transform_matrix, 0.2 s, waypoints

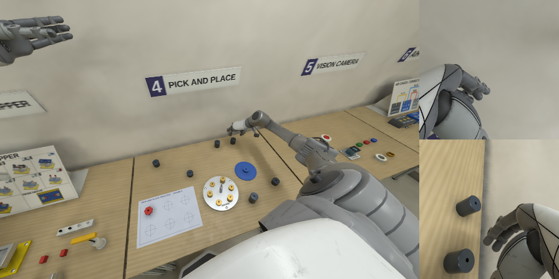R 655 -551 95, 30 -24 -93, 63 78 0, 53, tips 13 16 134, 25 86 135, 6 85 135, -11 43 71. L 694 76 713, -6 -99 9, -100 7 1, 104, tips 9 10 133, 25 -112 135, 7 -113 135, -11 -113 131. Camera 127 -42 762, 61 -35 -71, -49 -87 0
right matrix: -0.718 0.630 0.295 0.655 0.583 0.776 -0.238 -0.551 -0.379 0.001 -0.925 0.095; gripper: 0.053; thumb: 0.013 0.016 0.134; index: 0.025 0.086 0.135; middle: 0.006 0.085 0.135; ring: -0.011 0.043 0.071
left matrix: 0.017 -0.998 -0.064 0.694 0.090 0.065 -0.994 0.076 0.996 0.012 0.090 0.713; gripper: 0.104; thumb: 0.009 0.010 0.133; index: 0.025 -0.112 0.135; middle: 0.007 -0.113 0.135; ring: -0.011 -0.113 0.131

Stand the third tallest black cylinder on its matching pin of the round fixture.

right matrix: -0.718 0.630 0.295 0.657 0.584 0.776 -0.238 -0.549 -0.379 0.001 -0.925 0.088; gripper: 0.049; thumb: 0.013 0.019 0.134; index: 0.025 0.084 0.135; middle: 0.006 0.084 0.135; ring: -0.011 0.043 0.072
left matrix: 0.017 -0.998 -0.064 0.695 0.090 0.065 -0.994 0.076 0.996 0.011 0.091 0.713
